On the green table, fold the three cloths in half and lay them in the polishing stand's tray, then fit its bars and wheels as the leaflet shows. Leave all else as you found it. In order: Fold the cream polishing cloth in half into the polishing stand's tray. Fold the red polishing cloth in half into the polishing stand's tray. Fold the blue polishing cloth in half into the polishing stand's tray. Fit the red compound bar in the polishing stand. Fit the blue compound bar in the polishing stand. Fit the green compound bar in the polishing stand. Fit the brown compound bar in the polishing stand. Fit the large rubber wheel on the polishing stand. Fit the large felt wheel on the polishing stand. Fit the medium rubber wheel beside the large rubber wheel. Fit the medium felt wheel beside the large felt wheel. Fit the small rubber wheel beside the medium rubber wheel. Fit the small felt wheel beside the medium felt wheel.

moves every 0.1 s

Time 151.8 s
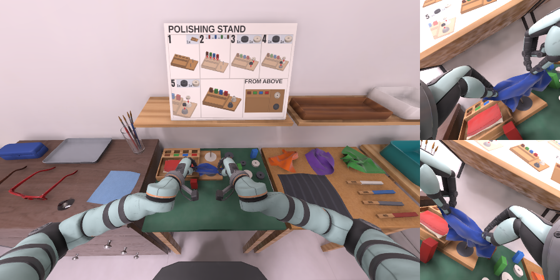C544 R512620330462583540499456590000t514534603i514545603m506538553e599607269 L488619329534584542502544410000t513463605i513452606m505462553e404607265 E500537

R513514501491500500500e512490501 L513515501491500500500
R512516500490500500500e511491501 L511515500490500500500
R510517499490500500500e508494500 L509516499490500500500
R507518498490500500500e505496500 L507519497490500500500
R505519497490500500500e503497501 L505520497490500500500
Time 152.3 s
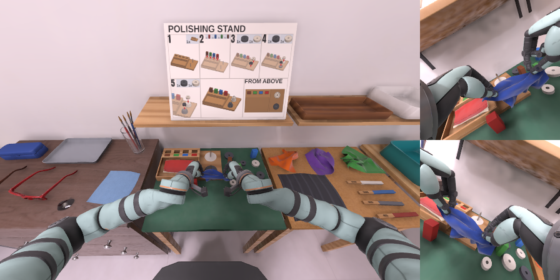C544 R518630330462589524499474596000t514534603i514545603m506538553e604603268 L493630329534591525502526404000t513463605i513452606m505462553e410609269 E500537

R504522496490500500500e501499501 L504521496490500500500
R503524495490500500500 L503523495490500500500
R503524494490500499500 L503523494491500500500
R503522493491500500500 L503522493492500500500
R502520490493500500500 L501521490493500500500
